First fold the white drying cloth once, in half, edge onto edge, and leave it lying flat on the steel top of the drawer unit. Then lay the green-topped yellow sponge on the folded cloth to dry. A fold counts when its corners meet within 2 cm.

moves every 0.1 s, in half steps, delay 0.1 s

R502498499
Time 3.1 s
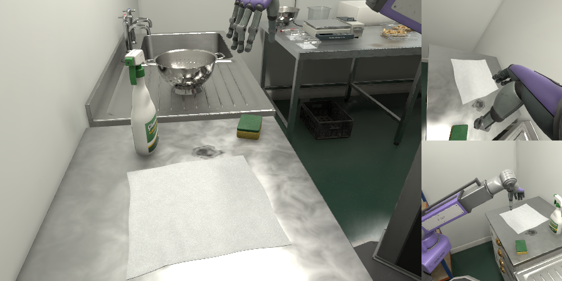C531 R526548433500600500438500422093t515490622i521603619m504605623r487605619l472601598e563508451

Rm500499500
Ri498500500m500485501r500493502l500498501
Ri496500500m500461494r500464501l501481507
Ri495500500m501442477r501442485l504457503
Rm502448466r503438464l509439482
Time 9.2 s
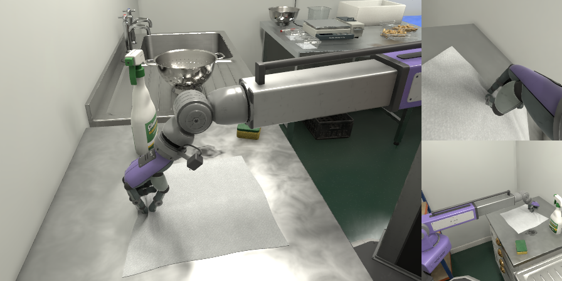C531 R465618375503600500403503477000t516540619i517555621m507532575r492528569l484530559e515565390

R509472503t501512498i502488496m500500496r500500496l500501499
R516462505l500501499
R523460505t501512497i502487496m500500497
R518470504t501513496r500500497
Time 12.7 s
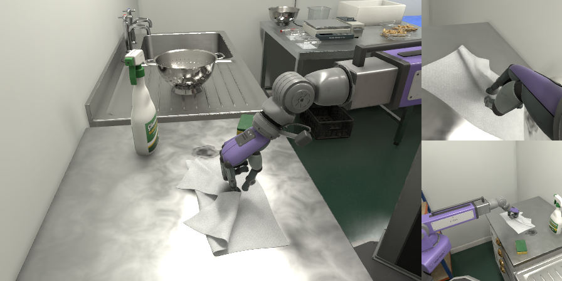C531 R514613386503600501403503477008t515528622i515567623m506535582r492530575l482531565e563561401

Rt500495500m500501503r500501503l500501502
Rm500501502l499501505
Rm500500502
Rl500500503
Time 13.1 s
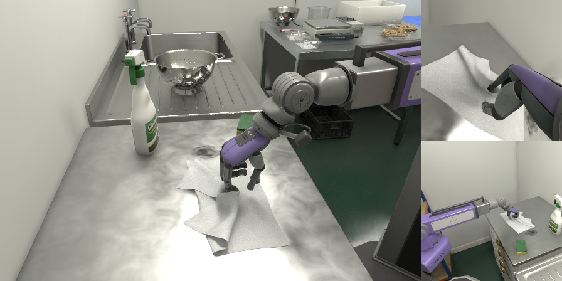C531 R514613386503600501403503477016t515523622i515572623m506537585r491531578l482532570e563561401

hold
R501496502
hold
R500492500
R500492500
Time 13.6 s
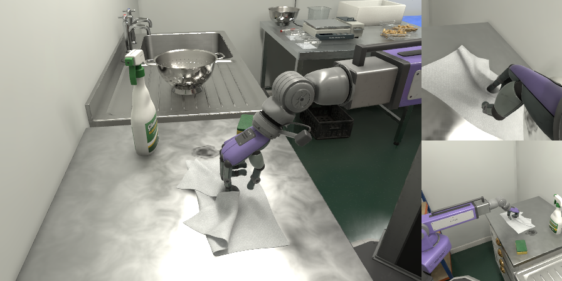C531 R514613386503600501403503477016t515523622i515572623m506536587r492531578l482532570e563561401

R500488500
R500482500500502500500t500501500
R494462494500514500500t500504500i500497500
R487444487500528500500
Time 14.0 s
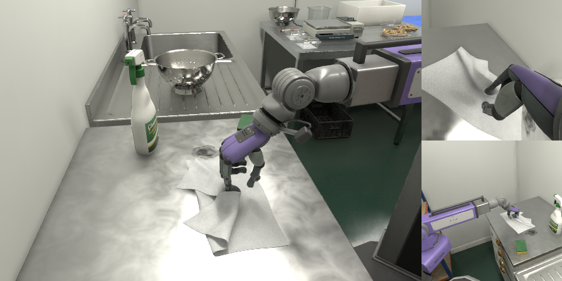C531 R513610386503600501402503478015t515524622i515572623m506536587r492531578l482532570e563558400

R480452484500538500500t500504500i500497500
R477474480500540500500t500501500i500498500
R472494478501542502500t500504499i500496499m500500499r500500499l500500499
R470500474501542502500t500500501i500499500m500500501l500500501
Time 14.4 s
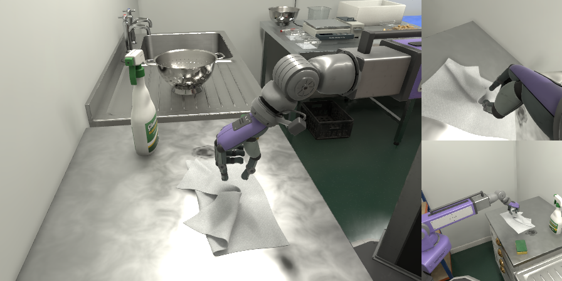C531 R509603383503600500400503503010t515527622i515568623m506536587r492531578l482532570e559553391

R468502475500542500500t500499500m500500501
R468500473500540500500t501504499i501495500m500499499r500500498l501500499
R468500473500542500500t500501500i500501500m500500499r499500500l500501500
R470500472500540500500t500502500i500498500
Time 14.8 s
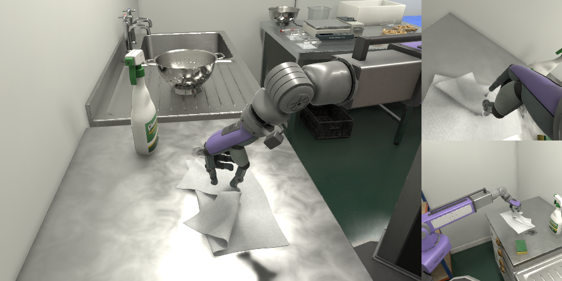C531 R504603378503600499404503527008t515528622i515566623m506536587r492531578l482532570e554553383

R468500473500540500500t499499501i499502500m500501501r500500501
R468500473500540500500l501500501
R466502473500542500500
R468502473500542500500
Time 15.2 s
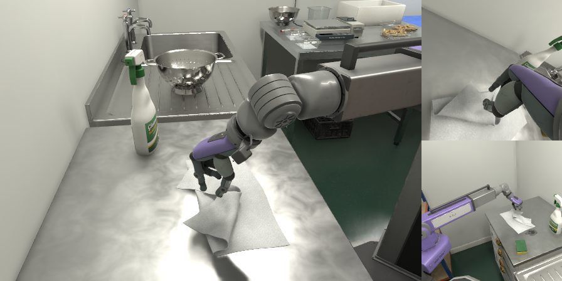C531 R497604373502600498415503552007t515529622i515566623m506536587r491531578l481533570e545553372

R468500473500540500500
R471500476500538500500r500500499
R480498484500524500500
R492498494502512499500
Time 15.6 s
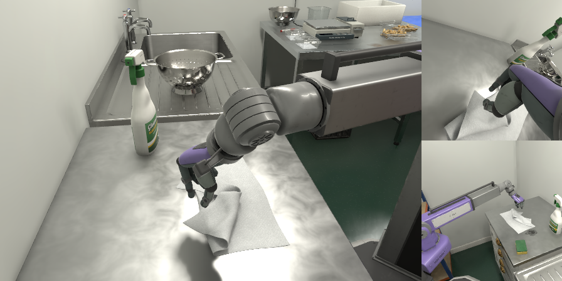C531 R490604367502600498434503575007t515529622i515566623m506537587r491532579l482532571e533554360

hold
R503498501500500500500
hold
R503510501
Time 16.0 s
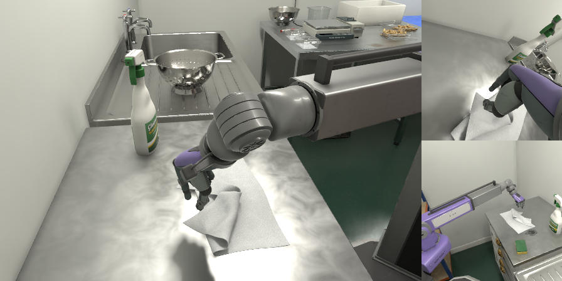C531 R490604366502600498436503576007t515529622i515566623m506537587r491532578l482532571e532554359

R503530501500502500500
R502548499500506500500
R502556499500506500500
R502552499500506500500
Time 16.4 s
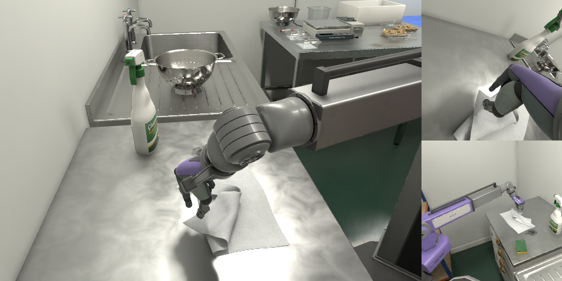C531 R490612366502600498438503578007t515529622i515566623m506537587r491532578l482532571e532560358

R502544499500504500500
R502528499
R501512502
R501508502
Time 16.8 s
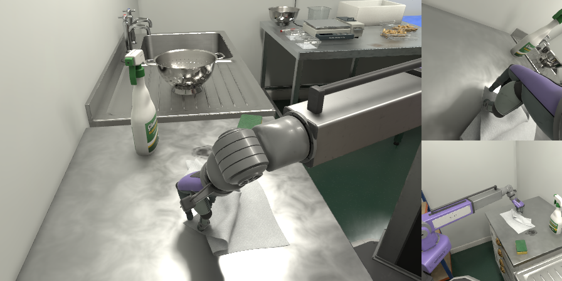C531 R490618366502600498439503579007t515530622i515566623m506537587r491532578l482532571e532565358

Rt501499500
hold
Rt501500501i501498500
Rt501503501i501496500
hold
Rt501500500i500499500
Rt501506499i501493499m500499499r500499498l500500499
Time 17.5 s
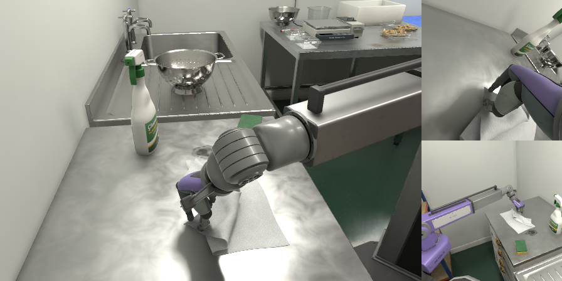C531 R490618366502600498439503579003t515531622i516563622m506537587r491532578l482532571e532565358

Rt501512496i501488497m500498496r500499496l501499496
Rt502515495i502485496l502499496
Rt501511497m500498496r500499496l502500496
Rt501505500i501495499m501498496r500499496l502500496
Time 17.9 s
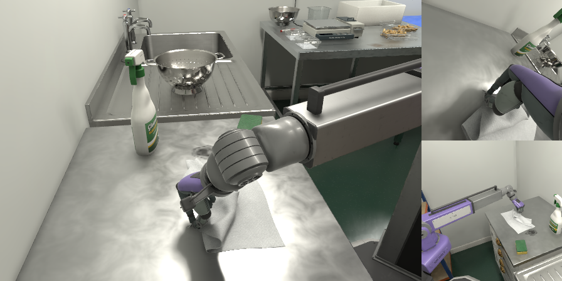C531 R490618366502600498439503579000t515539619i517554620m506535584r492531575l483531567e532566358

R501504502t500503500i500497499m501498496r500499496l501499496
Rt501505500i501495499m500499496r500499496l501499496
Rt501510497i502489496m500499496r500499496l500500497
Rt501512496i502487495m500499496r500499496l500500497
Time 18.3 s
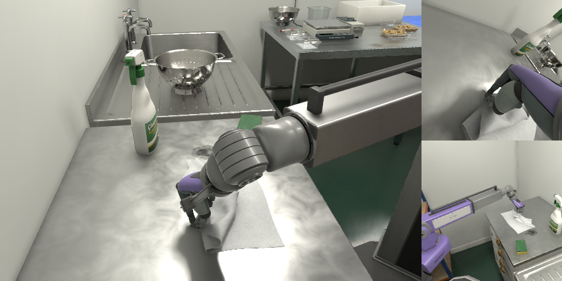C531 R490618366502600498439503579000t515540620i517555621m507533580r492529571l484531562e532565358

R501502502t501512496m500499496r500499496l500500497
R501500502m500499496r500499496
R501496502m500499496r500500496l501500498
R501492502m500499496
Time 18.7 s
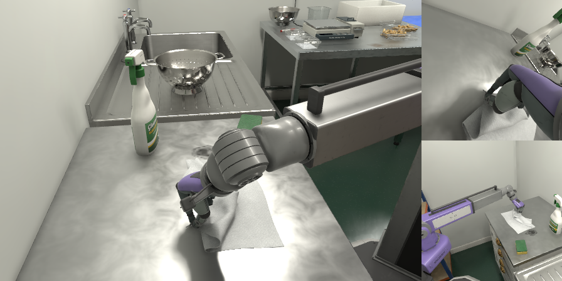C531 R490618366502600498439503579000t515541620i517556621m507532575r492528567l483531558e532565358

R505482503m500500496r500500497
R509472501r500500497
R516462499m500501497
R520460498
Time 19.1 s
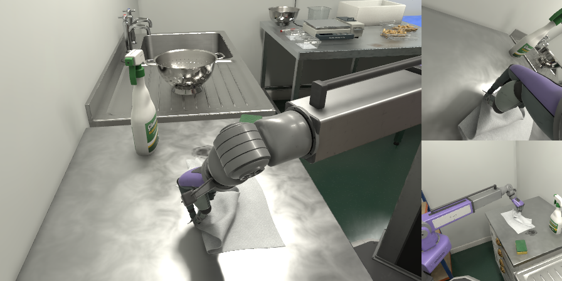C531 R491614366502600498439503579000t515542620i517556621m507532571r492528565l484531557e532563358

R519472500
hold
R503496501
hold
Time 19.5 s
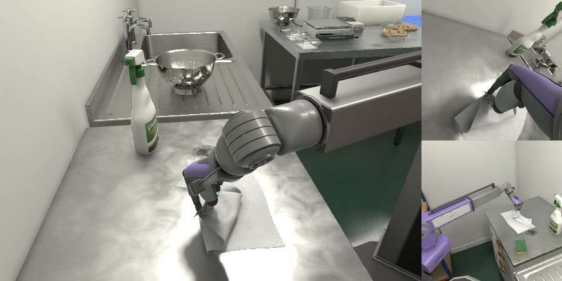C531 R494610366502600498439503579000t515542620i517556621m507533570r492528565l484531557e535559358

hold
R515482495501492502500
R532466489501484502500
R549458484501476502500
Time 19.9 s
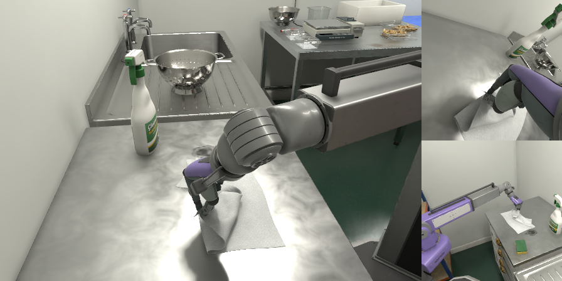C531 R495608365501600498437502577000t515542620i517556621m507533570r492528565l484531557e536558358

R556466484500476500500
R558476483500476500500
R559486481500476500500
R565506479501474502500
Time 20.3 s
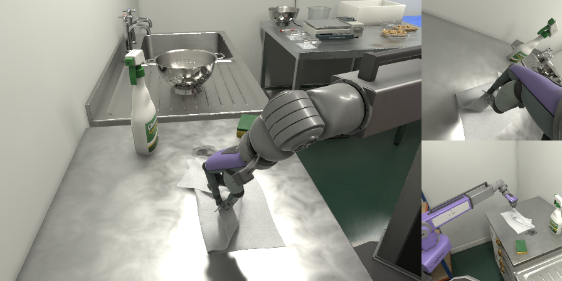C531 R507602361501600499424501565000t515542620i517556621m507533570r492528565l484531557e552552358

R563524479501476502500
R559540481500476500500
R551544483500476500500
R541538489500476500500
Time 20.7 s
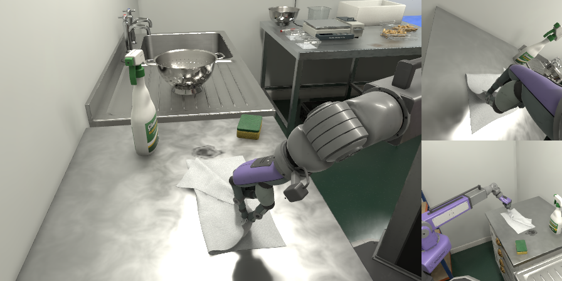C531 R517607357500600500415501553000t515542620i517556621m507533570r492528565l484531557e562556359

R533526491500478500500
R521522493500484500500
R513524496
R506518500
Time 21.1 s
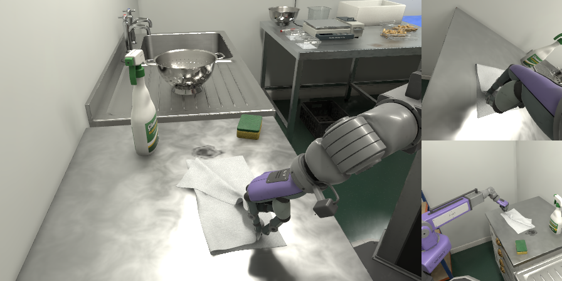C531 R522614355500600500409500541000t515542620i517556621m507533570r492528565l484531557e571563360

R503506501
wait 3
Rt501506498i502490497m500500503r499501501l500500502
Rt500494501i500503501m500501510r500500504l500501508
Rt500484502i499513502m500503511r499502509
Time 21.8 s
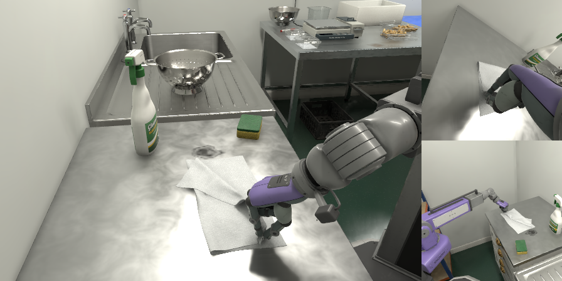C531 R523615355500600500409500542000t515541620i517556621m507533573r492529567l483531558e571563361

Rt500482502i498516502m500502512l499501511
Rm500503508l499501508
Rm500502506r500501503
Rr500501503
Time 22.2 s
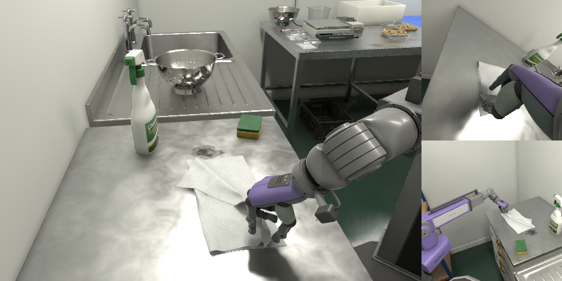C531 R523615355500600500409500542015t515524622i515571623m507536586r491531575l482531568e571563361

Rl500501502
hold
hold
Rt500501500
Rl501500501
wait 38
R501496502
R501494502
R501492502
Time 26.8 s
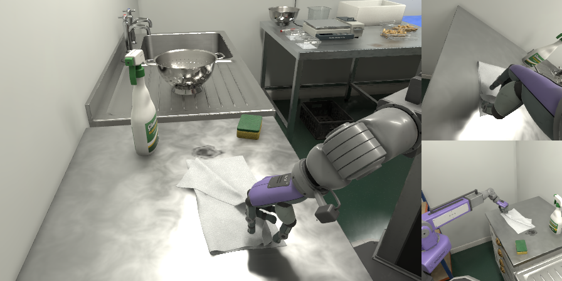C531 R523615355500600500409500542016t515524622i515572623m507537587r491532578l482532571e571563361

R500490500
R500488500
R500484500
R497464505500488500500
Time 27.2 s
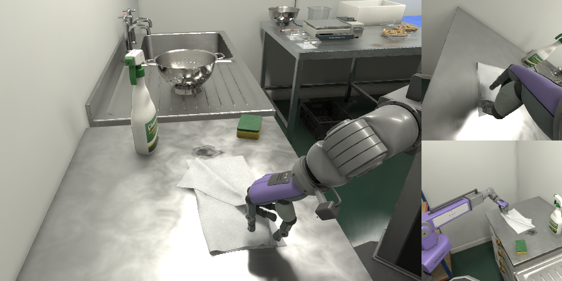C531 R523613355500600500409500542016t515524622i515572623m507537587r491532578l482532571e571561361

R494440508500474500500t499502500i500495500
R487442517503464501500t499505500i500494500
R482464523503462501500t500504499i501492499m500499499
R474486530503460501500t500501500i500498500m499500500
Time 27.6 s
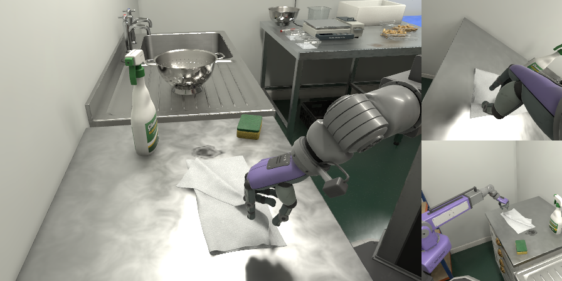C531 R521604357500600501403500526011t515526622i515567623m507537587r491532578l482532571e570554367

R469494533500460500500t500500499
R466498539500460500500t500506499i500496500m500500499r500499499l500500499
R466500539501462502500t501512497i501489498m501498496r500499496l501499497
R466500539503462501500t500501500i500501500m501500500r499500500l500501500
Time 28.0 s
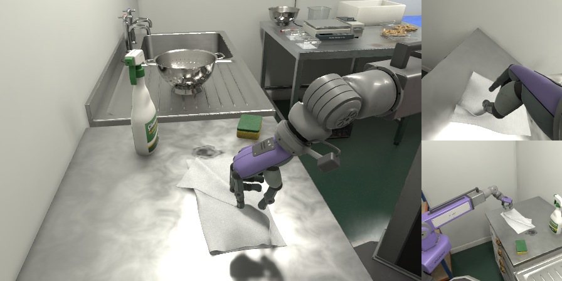C531 R515603364500600502400500499005t515530621i516564622m506536586r492531578l482532570e565553378

R466500539503462501500t500497501m500500501r500500501
R466500539503460501500i499507501l500501502
R468500538500460500500
R466500539500460500500
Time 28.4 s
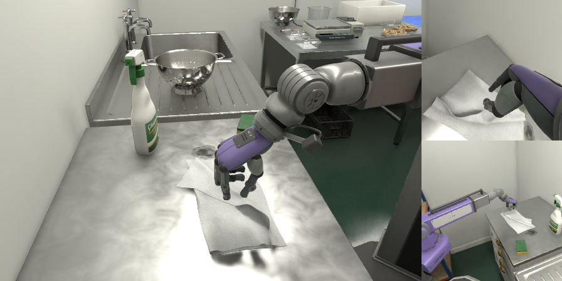C531 R508603371498600503404499473006t515530622i515566623m506536586r491531578l481533570e558554389

R466500539502462499500
R466500539503462501500
R466500539503460501500
R466500539503460501500
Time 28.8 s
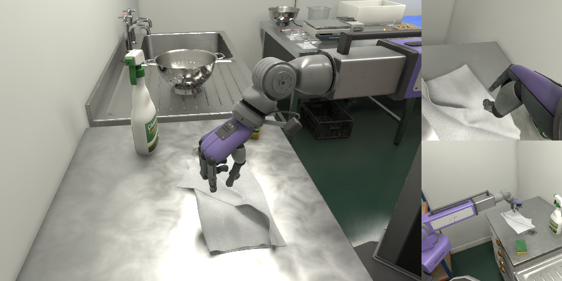C531 R502603378498600504414500450007t515529622i515566623m506536586r492531578l482532570e548554400

R466500539502460499500
R468500538502462499500
R468500538502462499500
R468500538503460501500
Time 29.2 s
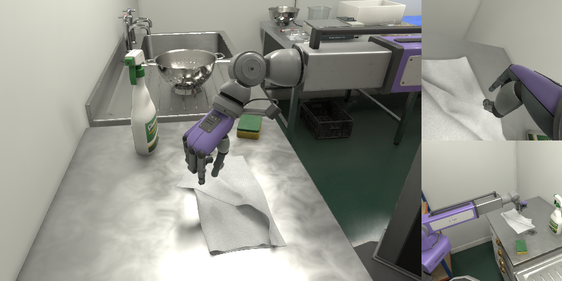C531 R495604385497600504430501429007t515529622i515566623m506536586r492531578l482532570e537554410

R466500539503460501500
R466500539502460499500
R466498539502462499500
R466498539500462500500
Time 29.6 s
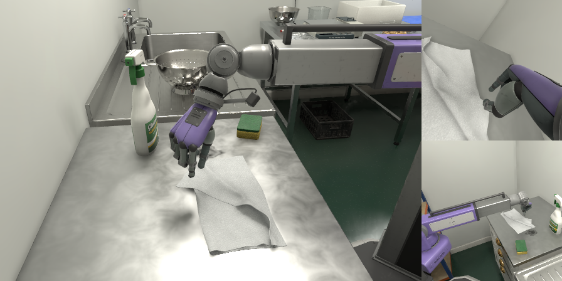C531 R488604393495600505451502413007t515529622i515566623m506536586r492531578l482532570e525554419

R468498536500462500500
R477500527502472499500
hold
hold
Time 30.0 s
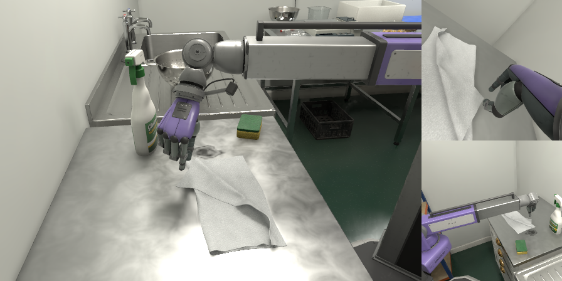C531 R483604399494600504470502405007t515529622i515566623m506536586r492531578l482532570e516554424

hold
hold
R502520499501496504500
R499542498502492506500
R499556498501488508500
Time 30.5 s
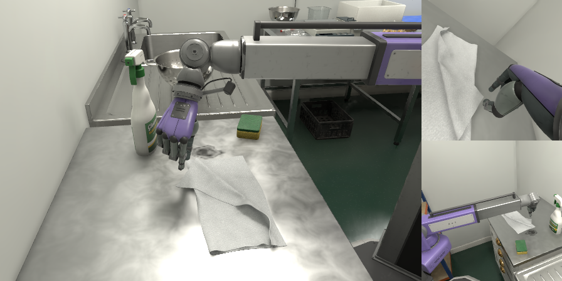C531 R483607399493600505473503404007t515529622i515566623m506536586r492531578l482532570e515557424

R499556498501488508500
R501548497503490508500
R501536497502492506500
R501518497
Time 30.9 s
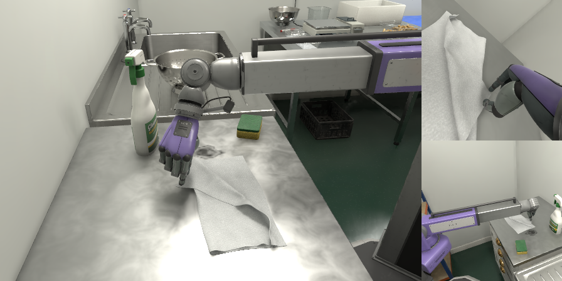C531 R482617398488599505480503402007t515529622i515566623m506536586r492531578l482532570e516565424

R500508500t500502500i500501500
R500508500t501506499i501497500m500500499r500500498l501500499
Rt501511497i501492498m500498496r500499496l501499496
Rt502515495i502487497l502499496
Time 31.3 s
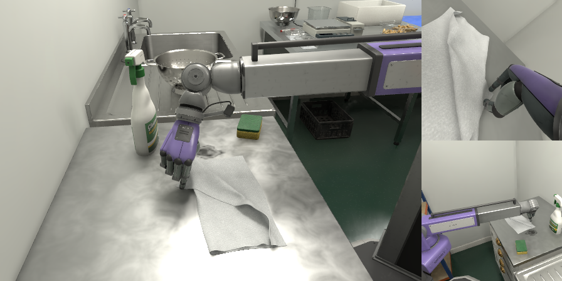C531 R482618398487599505481503402004t515532621i515565623m506536586r492531578l482532570e516565424

Rt502510497i502489498m500498496r500499496l502499496
Rt500504499i501493499m500498496r500499496l502500496
Rt500502500i501495499m500498496r500499496l501499496
Rt500506500i501492498m500499496r500499496l501499496
